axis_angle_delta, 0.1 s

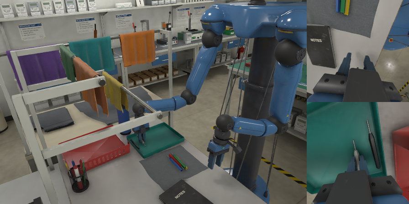R 528 -320 17, -1 0 -100, 98 -19 -1, 13. L 395 139 82, 18 -1 -98, -98 6 -18, 41. Base. Camera 1057 674 834, -48 -76 -45, -83 56 -5

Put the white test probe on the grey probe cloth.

right position: 0.0 0.0 0.7; rotation: 0.23 -0.97 -0.01 0.1; gripper: 1.0
